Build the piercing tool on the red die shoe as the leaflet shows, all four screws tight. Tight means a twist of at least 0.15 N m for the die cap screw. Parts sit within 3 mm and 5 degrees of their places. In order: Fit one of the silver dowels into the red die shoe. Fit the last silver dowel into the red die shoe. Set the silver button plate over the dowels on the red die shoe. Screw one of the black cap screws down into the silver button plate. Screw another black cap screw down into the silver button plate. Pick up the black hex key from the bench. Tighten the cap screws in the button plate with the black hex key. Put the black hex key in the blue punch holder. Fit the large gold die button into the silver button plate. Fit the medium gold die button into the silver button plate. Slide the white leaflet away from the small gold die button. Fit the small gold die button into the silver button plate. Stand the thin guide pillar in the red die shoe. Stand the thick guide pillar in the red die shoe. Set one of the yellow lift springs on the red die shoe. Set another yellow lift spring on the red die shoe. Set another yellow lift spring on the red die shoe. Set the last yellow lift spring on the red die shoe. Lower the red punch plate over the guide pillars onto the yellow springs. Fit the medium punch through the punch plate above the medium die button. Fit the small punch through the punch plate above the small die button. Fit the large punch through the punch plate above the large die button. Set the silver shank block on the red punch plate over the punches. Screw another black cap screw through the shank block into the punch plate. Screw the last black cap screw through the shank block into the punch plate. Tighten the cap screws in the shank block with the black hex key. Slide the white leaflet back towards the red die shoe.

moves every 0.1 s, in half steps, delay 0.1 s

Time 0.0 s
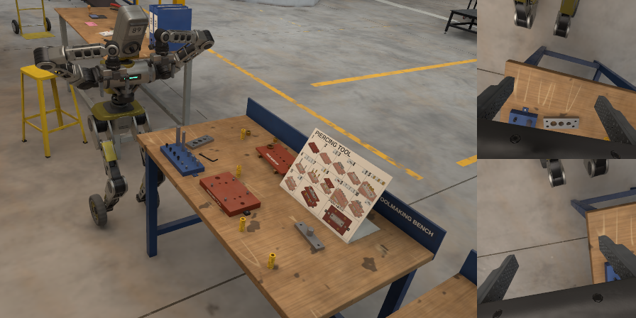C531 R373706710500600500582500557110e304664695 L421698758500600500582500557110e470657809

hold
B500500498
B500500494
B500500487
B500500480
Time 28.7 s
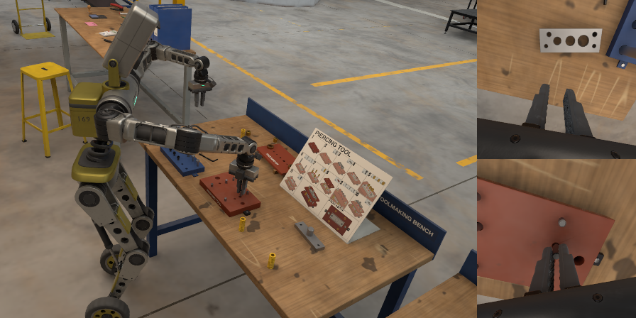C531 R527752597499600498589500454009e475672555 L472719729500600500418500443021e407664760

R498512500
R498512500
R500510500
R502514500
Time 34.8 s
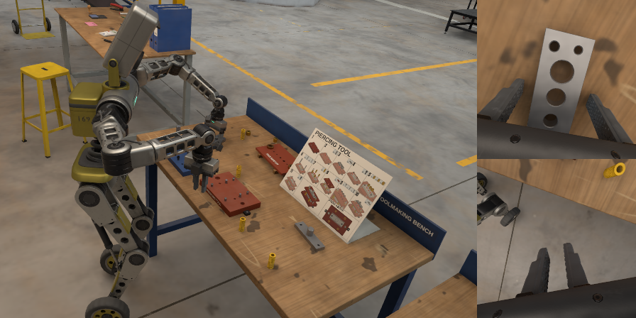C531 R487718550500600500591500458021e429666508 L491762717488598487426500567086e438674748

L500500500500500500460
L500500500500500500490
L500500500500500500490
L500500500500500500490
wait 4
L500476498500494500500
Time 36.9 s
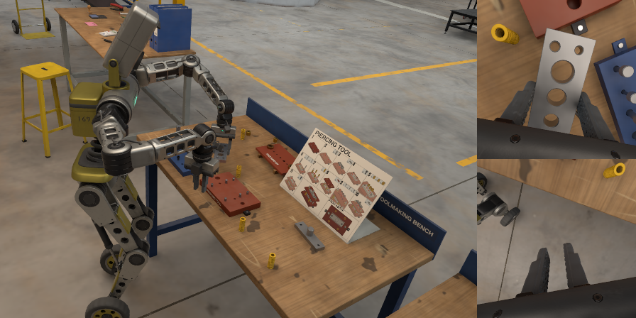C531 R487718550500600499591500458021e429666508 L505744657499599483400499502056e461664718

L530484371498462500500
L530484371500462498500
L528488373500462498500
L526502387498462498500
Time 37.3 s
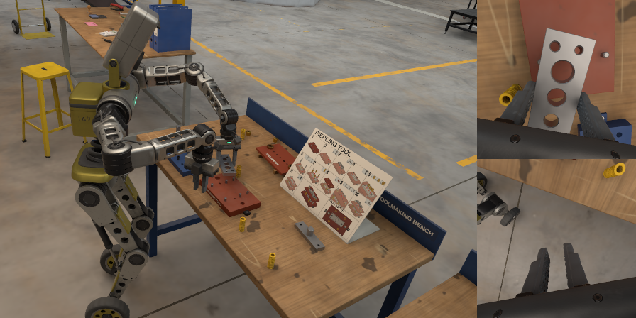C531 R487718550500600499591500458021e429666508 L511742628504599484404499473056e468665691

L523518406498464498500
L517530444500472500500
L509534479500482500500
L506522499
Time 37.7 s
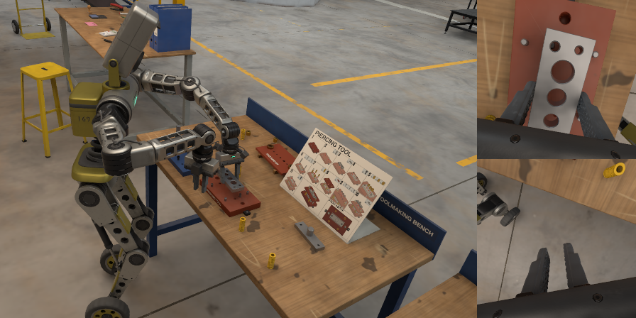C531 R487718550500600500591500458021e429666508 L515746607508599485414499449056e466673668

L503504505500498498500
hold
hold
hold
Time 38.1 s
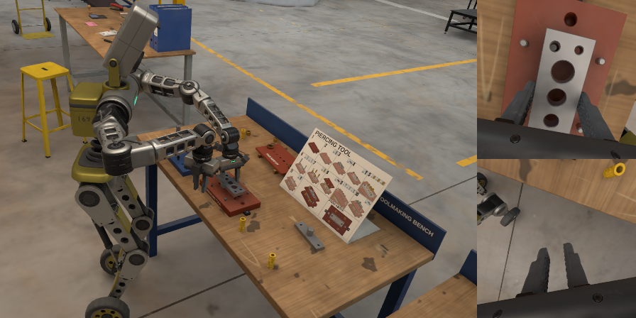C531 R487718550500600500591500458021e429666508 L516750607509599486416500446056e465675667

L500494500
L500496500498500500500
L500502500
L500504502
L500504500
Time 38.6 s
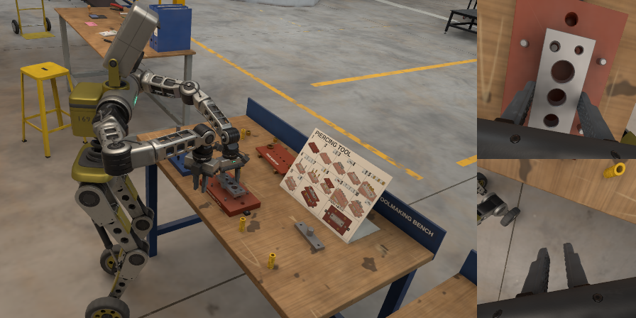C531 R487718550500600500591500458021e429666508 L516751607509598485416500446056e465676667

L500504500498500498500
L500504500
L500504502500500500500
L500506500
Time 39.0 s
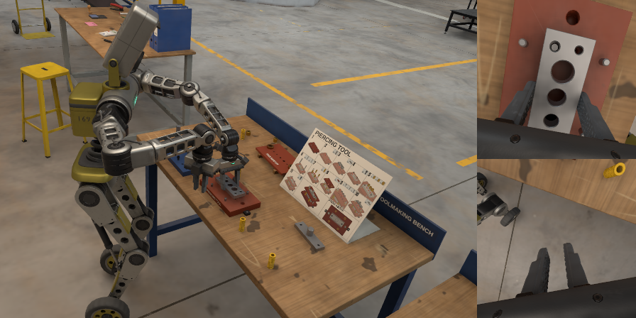C531 R487718550500600500591500458021e429666508 L516753607510598484416500446056e466677667

L498506500
L498504500
L500500500
hold
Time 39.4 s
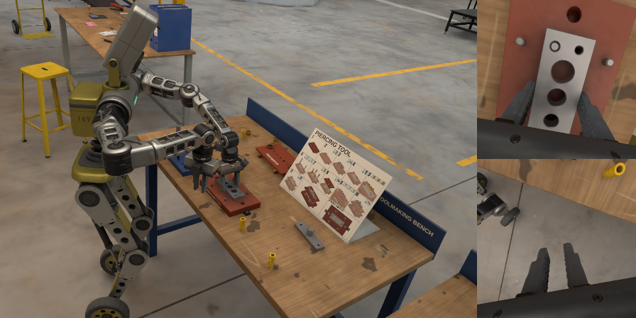C531 R487718550500600500591500458021e429666508 L516755607510598485416500446056e465679667

L500500500500500500511
hold
hold
hold
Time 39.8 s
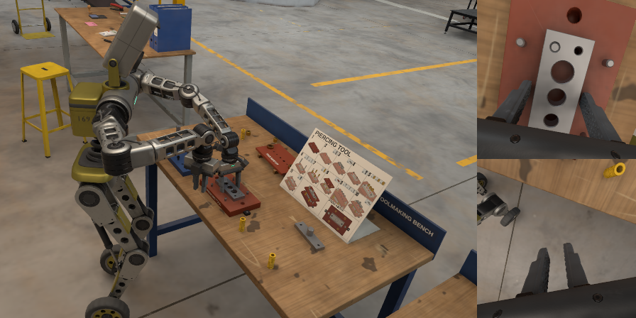C531 R487718550500600500591500458021e429666508 L516755607510598485416500446067e465679666

hold
L500502500
hold
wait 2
L498478500
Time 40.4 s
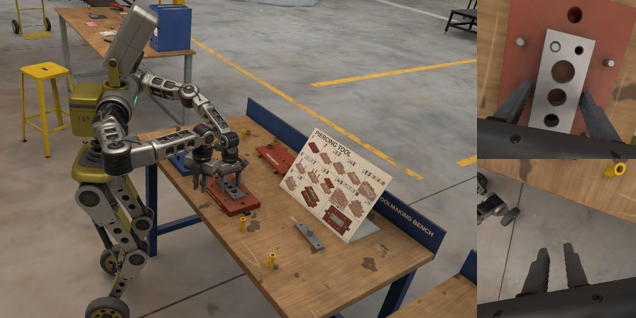C531 R487718550500600500591500458021e429666508 L516755607510598485416500446067e465679666

L495454503502500500464
L474442524504500503500
L446442546506500503500
L427458565506500503500
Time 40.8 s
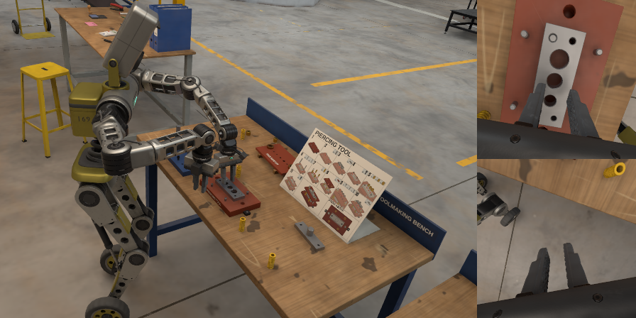C531 R487718550500600500591500458021e429666508 L512746610509599487416500446031e466672671

L413480575505500505500
L406492582507500505500
L401494586507500505500
L401496586505500505500e476448573
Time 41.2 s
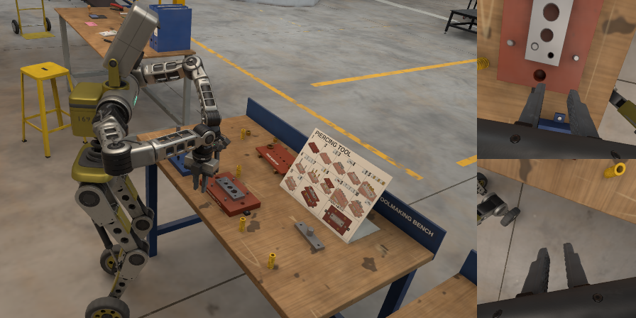C531 R487718550500600500591500458021e429666508 L493741627507599491416501446031e466656690

L401496586505500505500e471450566
L401496588507500507500
L401498586507500507500
L406508580507500505500
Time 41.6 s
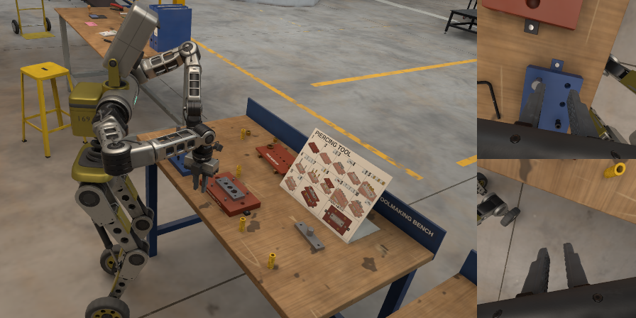C531 R487718550500600500591500458021e429666508 L471740646503600495416500446031e460645706

L418522570507500505500
L442534550505500505500
L469540528504500503500e510532514
L488530510504500503500e513536510
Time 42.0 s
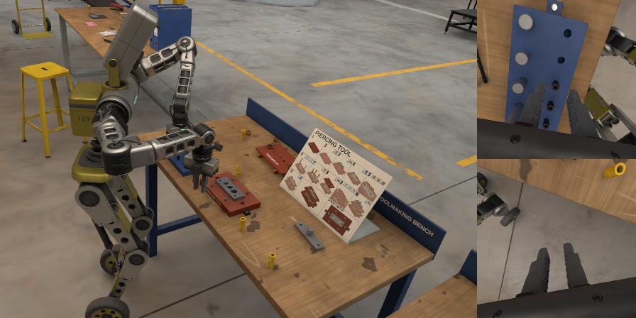C531 R487718550500600500591500458021e429666508 L456745659501600499416500446031e455643714

L495512503
hold
hold
L502514500e507522507
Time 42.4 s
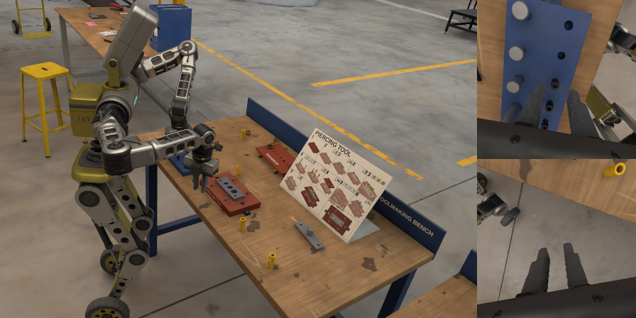C531 R487718550500600500591500458021e429666508 L455748660500600500416500446031e457647716

L504528501e512542514
L504532503e511540508
L502528502e508534511
L500516500
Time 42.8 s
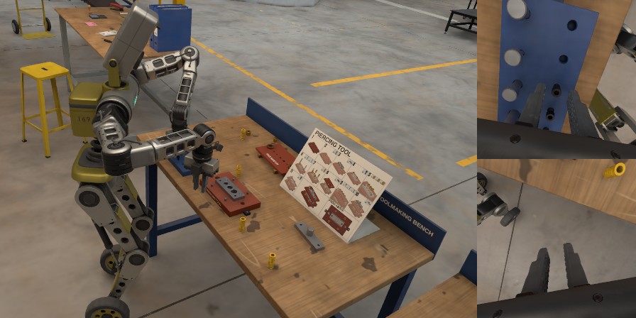C531 R487718550500600500591500458021e429666508 L456753660500600500416500446031e459654717

L500504500
hold
L500500500498500500469
hold
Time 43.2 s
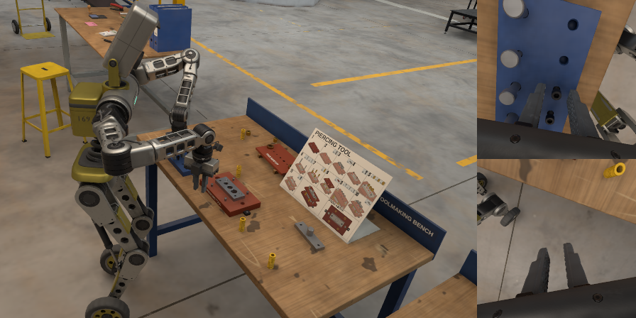C531 R487718550500600500591500458021e429666508 L456754660500600500416500446031e459657718

hold
hold
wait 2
L500478500500496500500
L502454498500488500500
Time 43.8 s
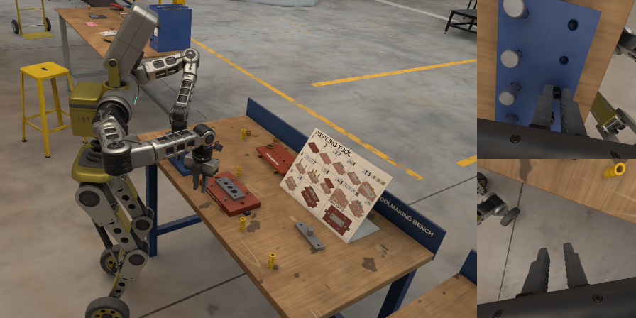C531 R487718550500600500591500458021e429666508 L456754660500600499416500446012e459657718

L516444486500458500500
L533444471500428500500e496470485
L556456452500410500500e508476461
L575470437500402500500e520488440
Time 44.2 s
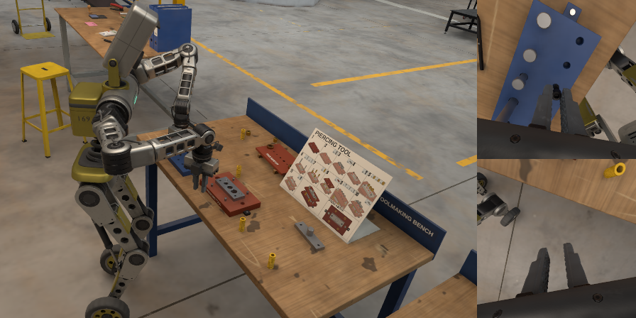C531 R487718550500600500591500458021e429666508 L459743657500600499437500422012e457650719

L586482427500400502500e526500427
L593488422500400500500
L596488420500398498500
L593488422498398498500
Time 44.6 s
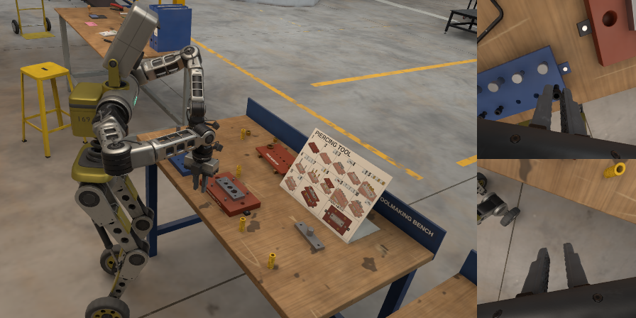C531 R487718550500600499591500458021e429666508 L478738641500600500508500400012e462650703

L591494423498400498500
L586500429500400500500
L572516442500404500500
L553532458500416498500
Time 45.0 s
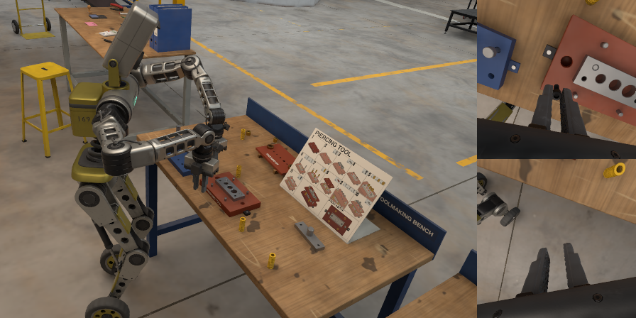C531 R487718550500600499591500458021e429666508 L498737624499600500576501435012e465655683

L530538478500440498500e503544466
L513534494500464498500e504532490
L504522501500484498500e502516498
hold
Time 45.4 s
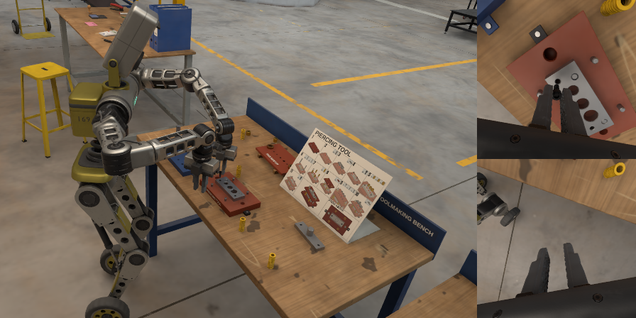C531 R487718550500600500591500458021e429666508 L505744618500600500597500478012e466664673

hold
hold
L502500502
L502504502
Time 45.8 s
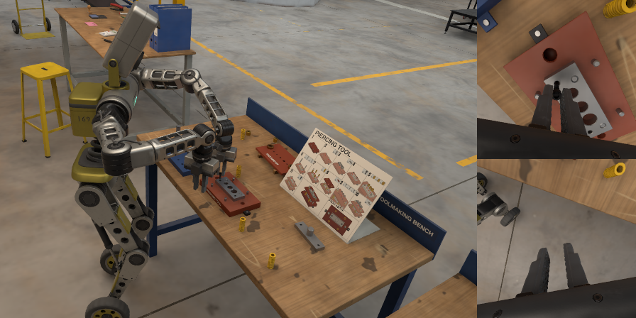C531 R487718550500600500591500458021e429666508 L505745618500600500598500479012e466665673

L502510502502500498500
L502512500
L500510500
L500510500
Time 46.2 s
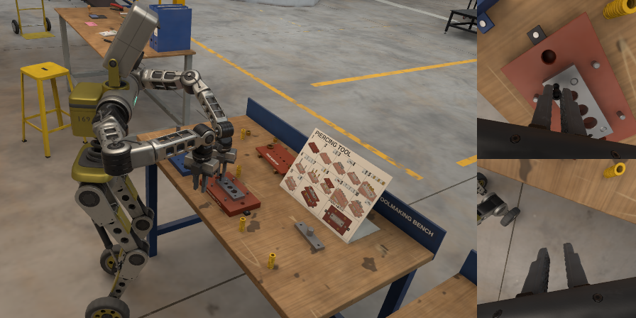C531 R487718550500600500591500458021e429666508 L505747618501600501598499479012e466666673

L500512500
L500512500
L500512500e502512500
L500510500e503518505
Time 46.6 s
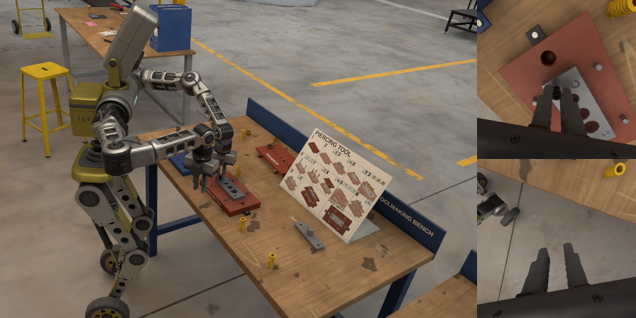C531 R487718550500600500591500458021e429666508 L505749618501600501598499479012e466667672

L500510500e503518505
hold
hold
hold
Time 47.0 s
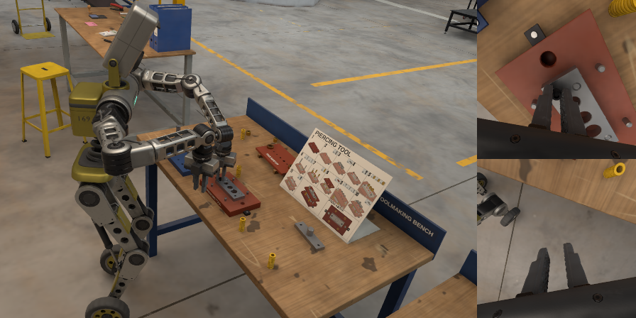C531 R487718550500600500591500458021e429666508 L505751618501600501598500479012e467670673

L502498500500526500500
L502498500500554500500
L502498500500580498500
L502498500500600498500
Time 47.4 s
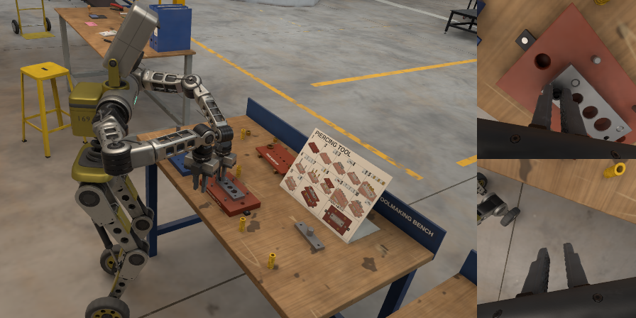C531 R487718550500600500591500458021e429666508 L505751618501600501588500453012e467671674

L502498500500608500500
L502498500500610500500
L502498500500610498500
L502498500500610498500
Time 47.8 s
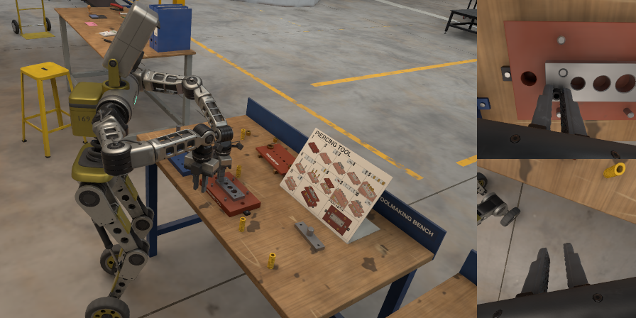C531 R487718550500600500591500458021e429666508 L505751618501600500525500403012e467673675

L502498500500612500500
L502498500500612500500
L502498500500610498500
L502498500500610498500
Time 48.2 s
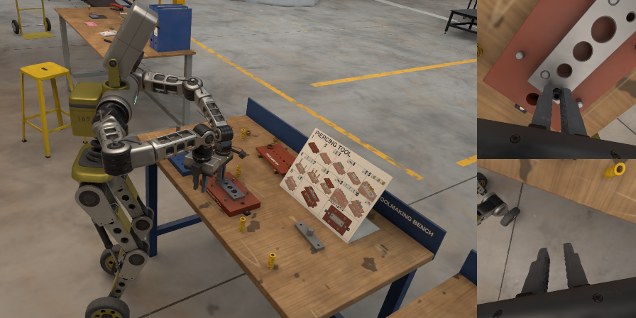C531 R487718550500600500591500458021e429666508 L505751618501600499443500418012e468675677

L502498500500610500500
L502498500500610500500
L500498500498610498500
L500498500500610500500
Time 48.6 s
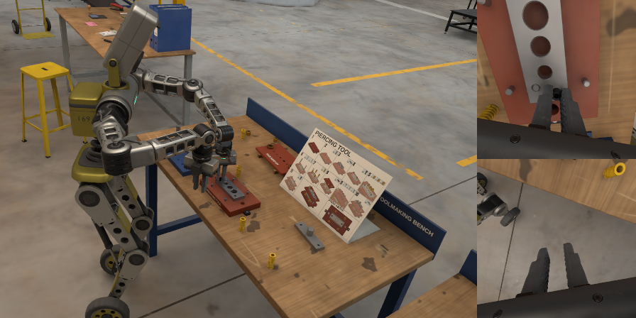C531 R487718550500600500591500458021e429666508 L505751618500600498401499487012e468677677

L500498500500610500500
L500498500500612498500
L500498500500612500500
L500498500500610500500
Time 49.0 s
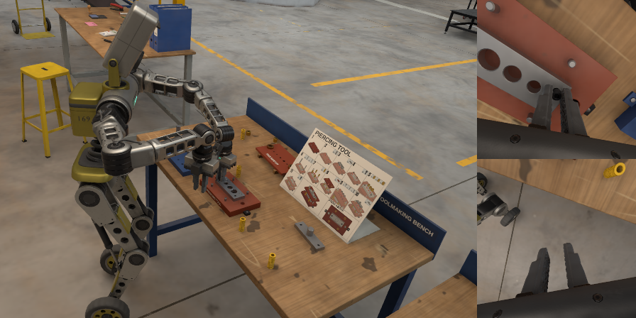C531 R487718550500600500591500458021e429666508 L505751618499600499425500566012e468679677

L500498500500610498500
L500498500500610500500
L500498500500610500500
L500498500500608500500
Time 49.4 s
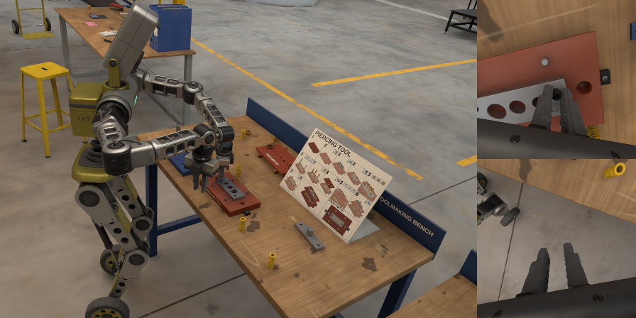C531 R487718550500600500591500458021e429666508 L505751618498600500499500600012e467680677

L500498502500590500500
L502498502500566498500
L502498500500536500500
L500498500500512500500
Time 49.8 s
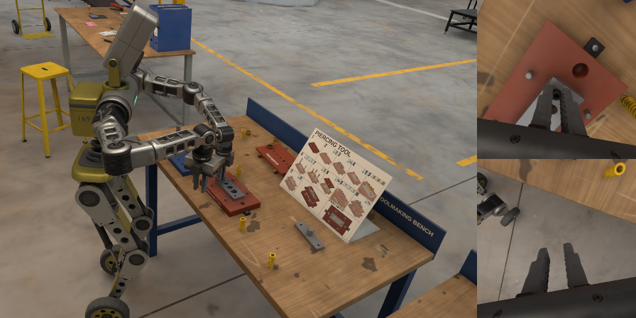C531 R487718550500600500591500458021e429666508 L505751618499600501557500582012e467680677

hold
hold
L502498500500474500510
L502498500500444500509
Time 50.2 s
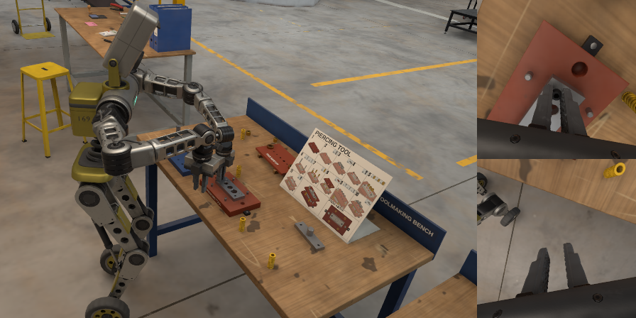C531 R487718550500600500591500458021e429666508 L505751618499600501556500583017e467680677

L498500500500418500500e500488500
L498500500500398500500
L500500500500390500500
L500500500500390500500
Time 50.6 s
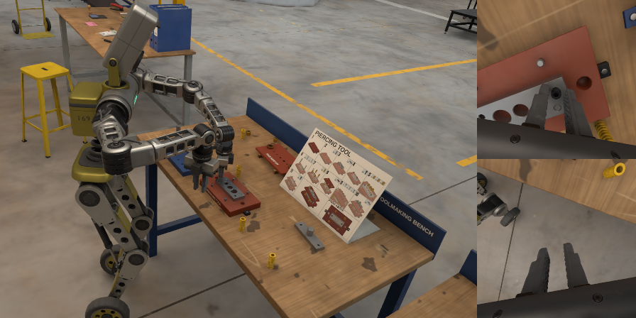C531 R487718550500600500591500458021e429666508 L505751618499600500492500600021e467679676

L500500500500388500500
L500500500500388500500
L500500500500390500500
L500500500498388500500
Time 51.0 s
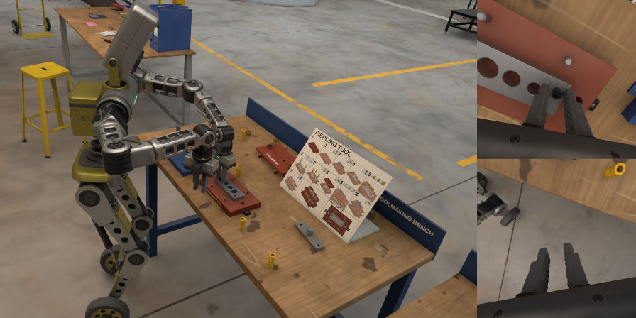C531 R487718550500600500591500458021e429666508 L505751618499600499420500560021e468678677

L500500500498388500500
L500500500500388502500
L500500498500390502500
L500500498500390500500
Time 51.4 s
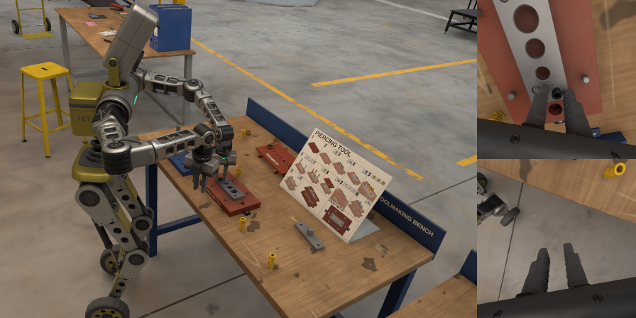C531 R487718550500600500591500458021e429666508 L505751618499600498402499479021e468677677

L500500500500388500500
L500500500500388500500e500486498
L500500500500388500500
L500500500500390500500
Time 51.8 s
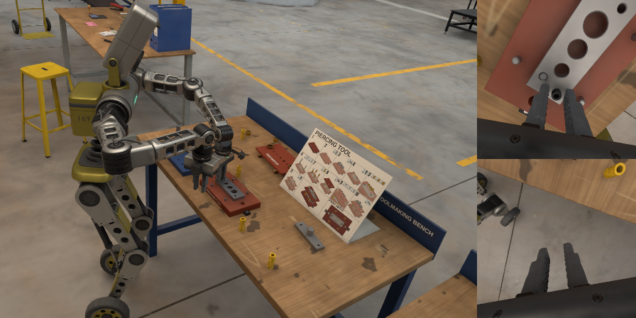C531 R487718550500600500591500458021e429666508 L506751618501600499451499413021e468675677

L502500500500390500500
L502500500500388500500
L500500500500388500500
L498500502500388500500
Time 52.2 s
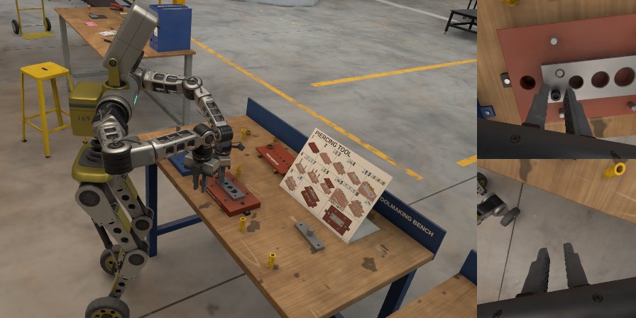C531 R487718550500600500591500458021e429666508 L506751618502600500534499406021e467674676

L500498502500388500500
L500500500500392500500e496484489
L500500500500410500500
L500500500500438500479
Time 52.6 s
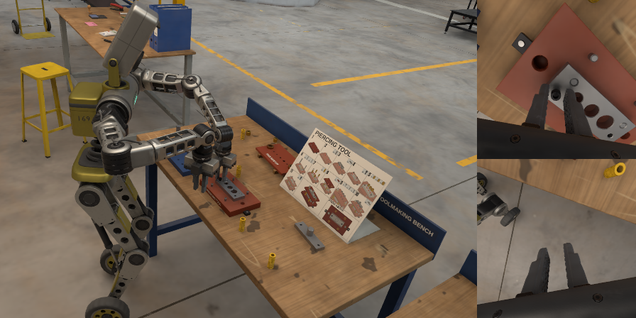C531 R487718550500600500591500458021e429666508 L506751618501600501592499461021e467671674

L500500500500490500500
L502500500500542500500
L502500500500580500500
L502500500500602500500
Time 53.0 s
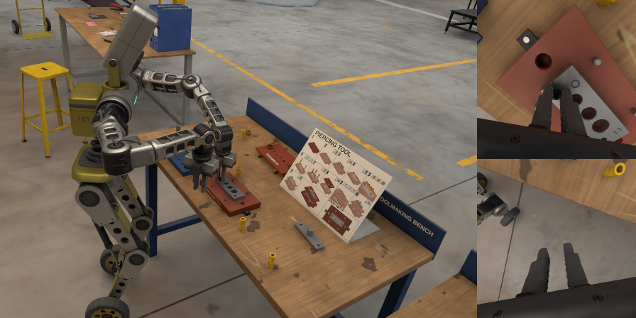C531 R487718550500600500591500458021e429666508 L505751618501600501590500456012e467671673

L502500500500610500500
L502500500500612500500
L502500500500612500500
L502500500500610500500
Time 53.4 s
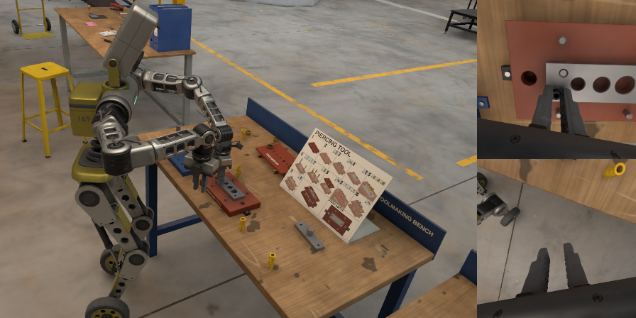C531 R487718550500600500591500458021e429666508 L506751618501600500527500404012e467673675

L500500500500610500500
L500500500500612500500
L500500500500612498500
L500500500500612498500
